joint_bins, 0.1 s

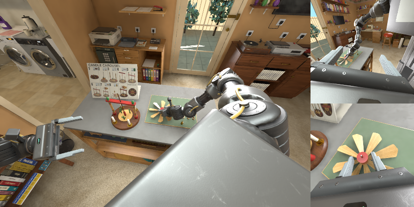R joints 52 62 -117 104 27 -46 -89, 487 -434 47, 73 -10 -67, -15 -99 -1, 52. L joints 60 43 -70 106 -34 45 -141, 427 54 369, -37 -93 -7, -88 37 -29, 110. Torso joints 924. Base. Head -39 50. Camera 110 -49 755, 50 -41 -76, -64 -77 0

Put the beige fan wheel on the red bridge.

128 128 128 128 128 129 128 50 128 128 128 128 128 128 128 255 128 128 128 128 128 128
